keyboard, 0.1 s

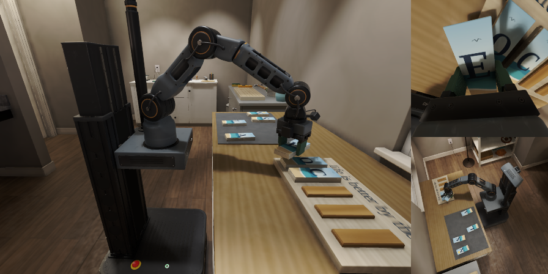R 299 295 619, 8 100 6, 61 0 -79, 55. Base. Camera 1183, 0 38 93, 100 1 0

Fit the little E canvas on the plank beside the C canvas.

> d4 f1 s20 e4 x10
